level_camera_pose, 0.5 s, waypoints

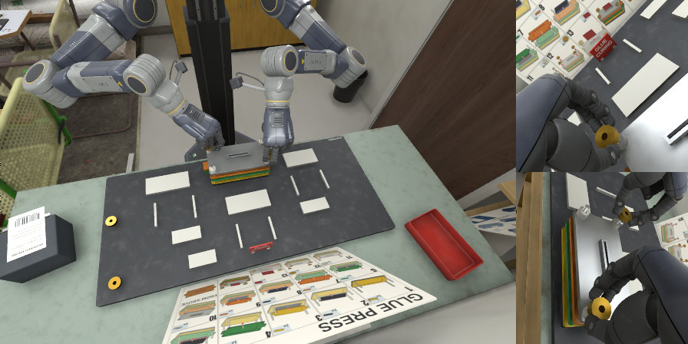R -115 542 437, 0 100 0, 96 0 -27, 17, tips 16 30 124, 24 60 125, 7 64 125, -10 43 56, -22 42 51. L 57 533 400, 0 100 -1, -4 1 100, 19, tips 16 -28 124, 24 -61 126, 6 -63 125, -10 -43 55, -22 -42 51. Base. Camera 654, 4 84 54, 100 -5 0
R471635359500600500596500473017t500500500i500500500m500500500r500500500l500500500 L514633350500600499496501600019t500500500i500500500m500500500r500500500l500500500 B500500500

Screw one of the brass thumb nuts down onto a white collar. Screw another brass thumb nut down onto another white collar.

R471635359500600500596500473003t501519493i499494498m500489496 L517631349500600500496500600003t502480494i498511496m500509497r500501500l501500500
